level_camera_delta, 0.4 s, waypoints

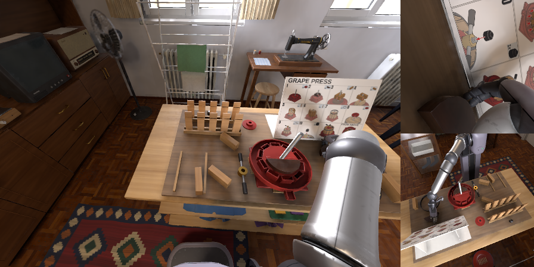R 620 555 399, 42 91 -3, 8 0 100, 67, tips 13 -1 105, 20 79 105, 5 79 105, -8 34 55. Base. Head -1 48. Camera 584, 0 74 67, 100 0 0

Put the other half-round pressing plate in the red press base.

R500500500500500500484t500508500i500491500m500491500r500500500 B500500500
